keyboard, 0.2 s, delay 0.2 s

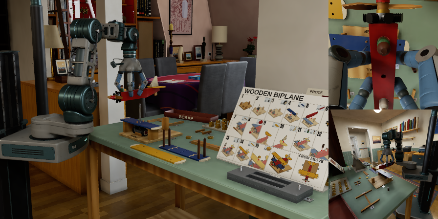R -150 266 1722, 4 100 -4, -1 4 100, 50, tips 0 -34 156, 35 0 157, 0 35 157, -34 0 157. Base. Camera 470, 0 20 98, 100 0 0

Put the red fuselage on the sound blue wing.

> d10 f10 s11 e1 x15
